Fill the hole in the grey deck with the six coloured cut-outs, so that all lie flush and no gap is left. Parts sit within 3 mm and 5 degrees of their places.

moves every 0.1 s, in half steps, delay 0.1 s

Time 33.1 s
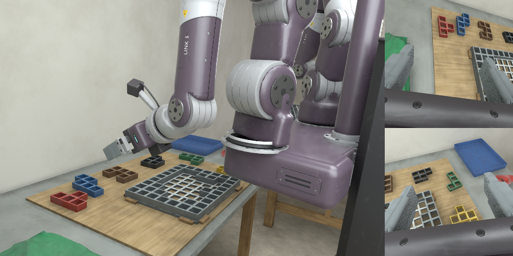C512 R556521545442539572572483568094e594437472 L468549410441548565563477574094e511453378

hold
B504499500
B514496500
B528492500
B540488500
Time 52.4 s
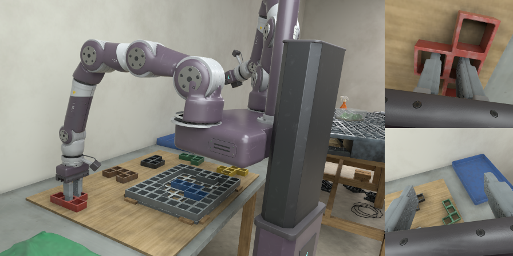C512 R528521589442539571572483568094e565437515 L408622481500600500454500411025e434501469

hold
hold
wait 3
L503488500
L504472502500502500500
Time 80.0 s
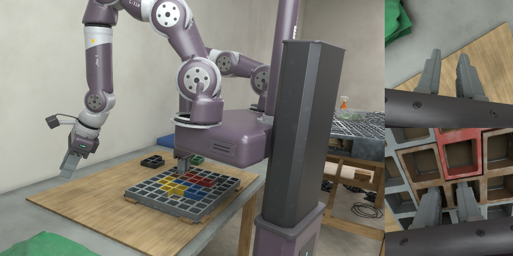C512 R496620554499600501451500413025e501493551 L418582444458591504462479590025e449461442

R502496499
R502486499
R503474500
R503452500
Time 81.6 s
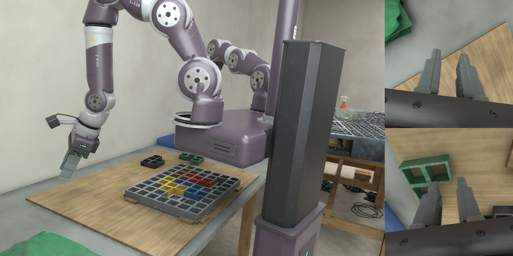C512 R510610606492599514461509408025e528489575 L418582444458591504462478590025e449461441

R522528536472500482500
R510518512487500490500
R504506502
hold
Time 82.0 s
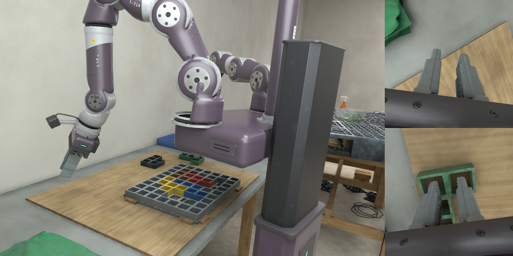C512 R513615610500600500462500408025e530497578 L418582445458591504462479590025e449461441

hold
hold
hold
R501504504
R502510506
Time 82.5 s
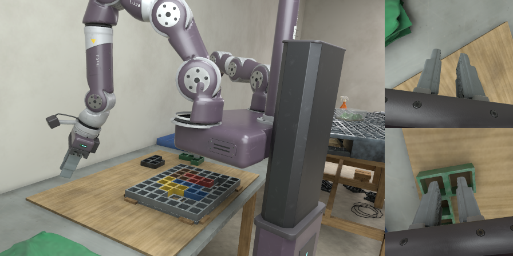C512 R513615610500600500462500408025e529497578 L418582444458591504462479590025e449461442

R503518503
R501522502
R502524499
R502522499
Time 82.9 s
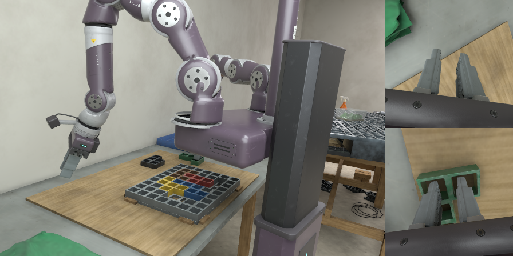C512 R513618611501600500462500408025e530501579 L418582444458591504462479590025e449461441

R500516497
R500506500
hold
hold
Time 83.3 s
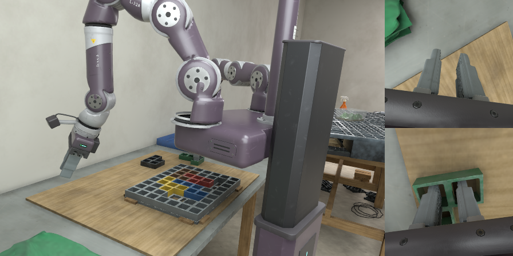C512 R513622611501600500462500408025e529505579 L418582444458591504462479590025e449461441

R502498499500500500475
hold
hold
hold
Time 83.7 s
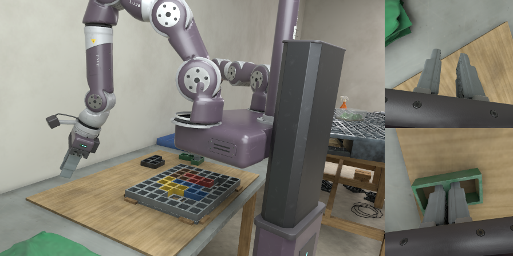C512 R513622611501600500462500408008e529505579 L418582444458591504462479590025e449461441

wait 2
R502488496498502501500
R502472493498504501500
R502446477500512500500
R505428456502522499500
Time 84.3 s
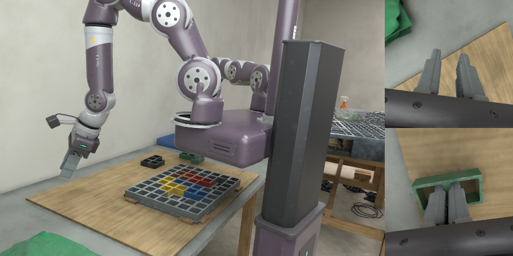C512 R513620611500600500460500408008e530502579 L418582444458591504462479590025e449461441

R506436427500538500500
R507460403500550500500
R510480390499558498500
R512492386499562498500
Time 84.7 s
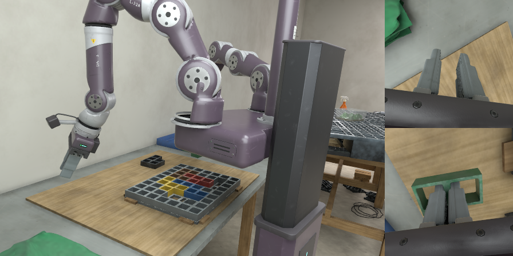C512 R514608595500600501434501424008e526484572 L418582444458591504462479590025e449461442

R512498383498562501500
R510500382498562501500
R512498383499562498500
R512498386499562498500
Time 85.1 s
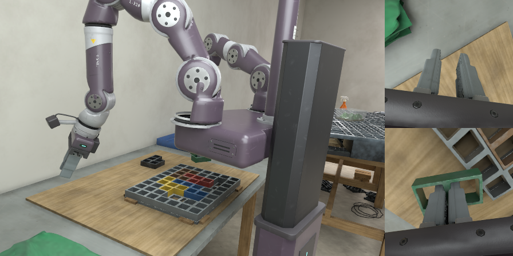C512 R516607573500600501410500456008e521480567 L418582444458591504462479590025e449461442

R512498386500562500500
R513498385500562500500
R513498385500564500500
R513500388498562501500
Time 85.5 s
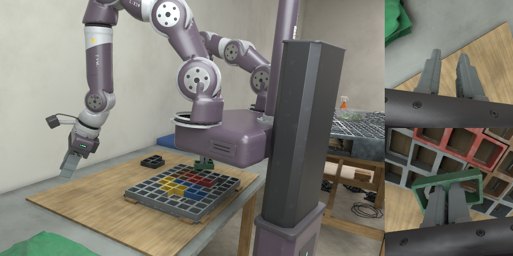C512 R518607550501600501400501500008e510481555 L418582444458591504462479590025e449461442

R511502394498558501500
R511508407498550501500
R509516435500536500500
R508522462500520500500
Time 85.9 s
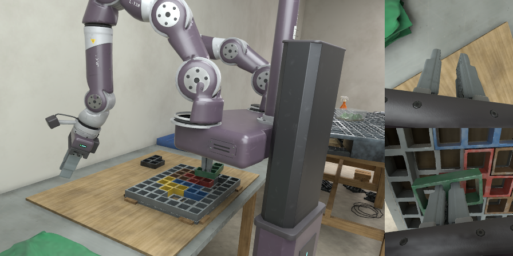C512 R520609526500600501410500543008e496487533 L418582444458591504462479590025e449461442

R504518483498510501500
R502510496
hold
hold
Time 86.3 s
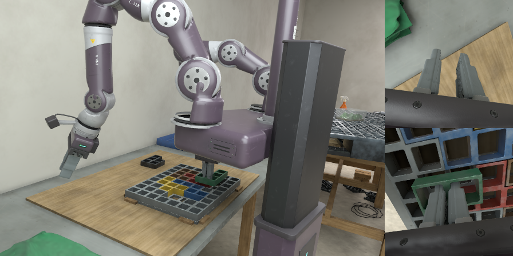C512 R520612523500600500413500549008e495490531 L418582444458591504462479590025e449461442

R503498497
hold
hold
R504502502
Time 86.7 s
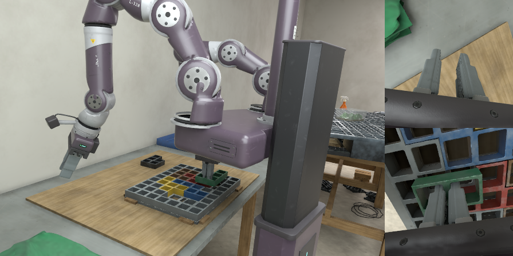C512 R520612522500600500413500549008e495490531 L418582444458591504462478590025e449461442

R506506500500500503500
R506510500
R504510499
R503510500
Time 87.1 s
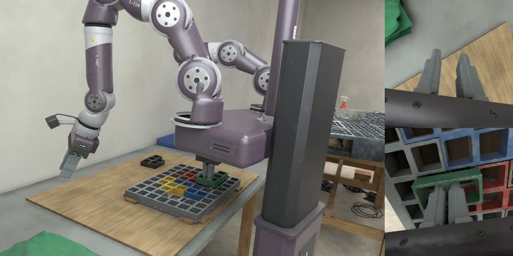C512 R521614522499600500413499549008e494493532 L418582444458591504462478590025e449461442

R500510500
R503510500
R503512500
R503510500
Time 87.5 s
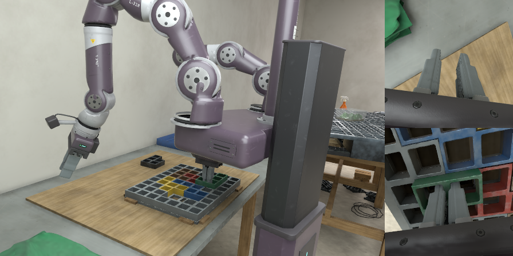C512 R521616522499600500413499549008e494495532 L418582444458591504462478590025e449461442

R503510500
R502510499
R502510499
R503510500
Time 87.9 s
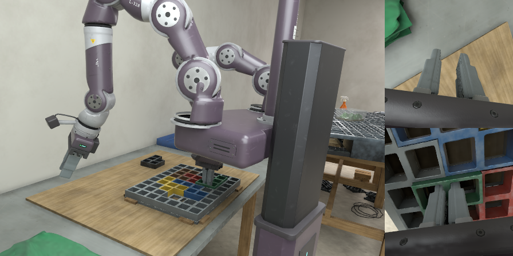C512 R521619522499600500413499549008e493499532 L418582444458591504462479590025e449461442

R503510500
R503506500
hold
hold
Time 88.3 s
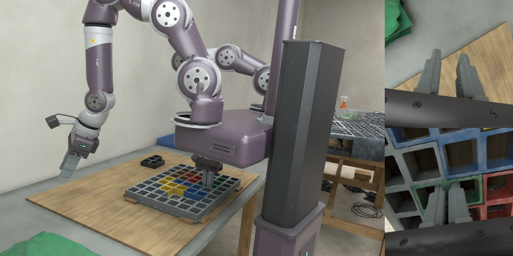C512 R521620522498600500413499549008e493500532 L418582444458591504462478590025e449461442

R503498500
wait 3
R503500500500500500517
hold
hold
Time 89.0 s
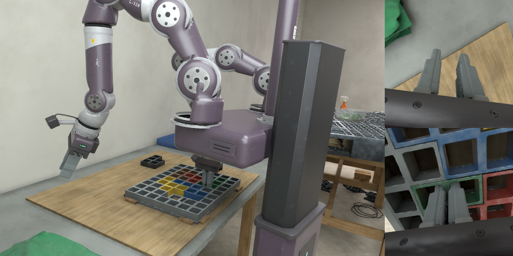C512 R521620522499600500413499549016e493500532 L418582444458591504462478590025e449461442

hold
R500496500
R500486500
R503470500
